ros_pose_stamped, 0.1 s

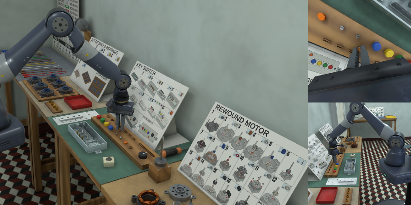R 508 -276 46, 1 0 -100, -50 87 0, 9. Base. Camera -453 -1259 747, 71 59 -38, 66 -75 8
pose: {position: {x: 0.5081, y: -0.2761, z: 0.0458}, orientation: {x: -0.259, y: 0.966, z: -0.001, w: 0.003}}
gripper: {position: 0.0085}
base: {forward: 0.0000, left: 0.0000, turn_left: 0.000}

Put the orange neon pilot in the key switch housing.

pose: {position: {x: 0.5079, y: -0.2761, z: 0.0548}, orientation: {x: -0.257, y: 0.966, z: 0.000, w: 0.003}}
gripper: {position: 0.0069}
base: {forward: -0.0002, left: -0.0002, turn_left: 0.000}
